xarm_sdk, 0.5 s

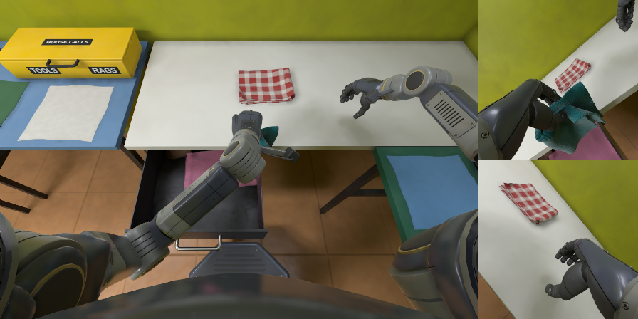R 593 -376 882, 3 1 -100, 94 34 3, 56, tips 15 11 125, 21 82 125, 4 82 125, -13 83 122, -27 85 110. L 464 -42 913, 33 -3 -94, -94 10 -33, 5, tips 17 -36 124, 24 -56 126, 5 -56 127, -13 -47 121, -28 -50 110. Base. Head 0 62. Camera 98 -2 1445, 47 0 -88, 0 -100 0
right.set_servo_cartesian([592.8, -375.6, 882.4, 178.2, 0.0, 110.0])
right.set_gripper_position(498)
right.move_thumb(14.9, 11.1, 124.7)
right.move_index(21.3, 82.3, 125.3)
right.move_middle(4.0, 82.5, 125.4)
right.move_ring(-12.8, 82.9, 121.8)
right.move_little(-27.5, 85.3, 109.6)
left.set_servo_cartesian([463.9, -41.6, 913.3, -160.9, 0.1, -96.0])
left.set_gripper_position(43)
left.move_thumb(16.6, -36.2, 124.4)
left.move_index(24.1, -56.3, 126.0)
left.move_middle(5.1, -55.9, 126.7)
left.move_ring(-12.7, -47.2, 121.1)
left.move_little(-28.1, -49.9, 109.6)
base.move(0.0, 0.0, 0.0)
head.move(-0.1, 62.0)

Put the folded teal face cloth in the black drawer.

right.set_servo_cartesian([592.9, -375.8, 882.2, 178.2, 0.0, 110.0])
right.set_gripper_position(497)
right.move_thumb(15.0, 11.2, 124.7)
right.move_index(21.3, 82.5, 125.3)
right.move_middle(4.0, 82.6, 125.4)
right.move_ring(-12.8, 82.3, 121.6)
right.move_little(-27.4, 85.3, 109.6)
left.set_servo_cartesian([461.6, -34.8, 914.5, -162.0, -0.1, -96.0])
left.set_gripper_position(1)
left.move_thumb(19.4, -71.8, 106.5)
left.move_index(19.3, -35.1, 116.0)
left.move_middle(5.0, -43.0, 120.4)
left.move_ring(-11.9, -44.0, 119.6)
left.move_little(-27.5, -49.4, 109.6)
base.move(0.0, 0.2, 0.0)
head.move(-0.1, 61.9)
